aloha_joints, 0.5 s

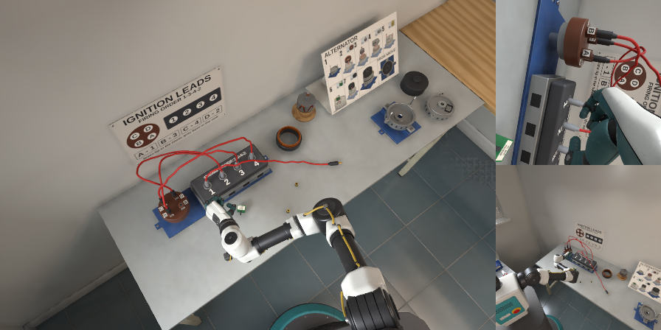R joints -22 58 99 -11 -81 37, 280 -664 137, -45 -72 -53, 84 -54 1, 18, tips 17 24 107, 17 70 108, 7 44 74, -10 40 66, -22 39 59. Torso joints 450. Base. Camera 294 -216 1374, -10 -42 -90, -97 24 -1
[-0.391, 1.014, 1.720, -0.199, -1.418, 0.644, 0.19, 0.017, 0.024, 0.107, 0.017, 0.070, 0.108, 0.007, 0.044, 0.074, -0.010, 0.040, 0.066, -0.022, 0.039, 0.059, 0.450, 0.000, 0.000, 0.000]

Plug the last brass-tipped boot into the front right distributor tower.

[-0.389, 1.013, 1.718, -0.200, -1.417, 0.642, 0.19, 0.017, 0.024, 0.107, 0.017, 0.070, 0.108, 0.007, 0.044, 0.073, -0.010, 0.040, 0.066, -0.022, 0.040, 0.059, 0.450, 0.007, -0.001, -0.059]
